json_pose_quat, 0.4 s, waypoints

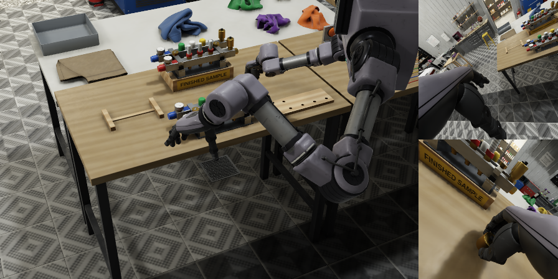R 363 -603 39, 0 0 -100, 50 -87 0, 28, tips 15 24 125, 22 67 126, 5 66 126, -11 40 66, -27 38 60. L 480 400 458, 0 0 -100, -82 57 0, 96, tips 15 12 123, 26 -105 124, 5 -106 125, -16 -106 122, -40 -102 103. Base. Camera 334 1490 1335, 8 -79 -61, -99 -10 -1
{"right": {"position": [0.363, -0.603, 0.039], "rotation": [0.000, 0.966, 0.258, -0.001], "gripper": 0.028, "thumb": [0.015, 0.024, 0.125], "index": [0.022, 0.067, 0.126], "middle": [0.005, 0.066, 0.126], "ring": [-0.011, 0.040, 0.066], "little": [-0.027, 0.038, 0.060]}, "left": {"position": [0.480, 0.400, 0.458], "rotation": [0.002, 0.462, -0.887, 0.001], "gripper": 0.096, "thumb": [0.015, 0.012, 0.123], "index": [0.026, -0.105, 0.124], "middle": [0.005, -0.106, 0.125], "ring": [-0.016, -0.106, 0.122], "little": [-0.040, -0.102, 0.103]}, "base": [0.000, 0.000, 0.000]}

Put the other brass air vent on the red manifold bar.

{"right": {"position": [0.363, -0.603, 0.040], "gripper": 0.010, "thumb": [0.017, 0.048, 0.118], "index": [0.021, 0.058, 0.122], "middle": [0.005, 0.057, 0.121], "ring": [-0.011, 0.040, 0.063], "little": [-0.027, 0.038, 0.057]}}
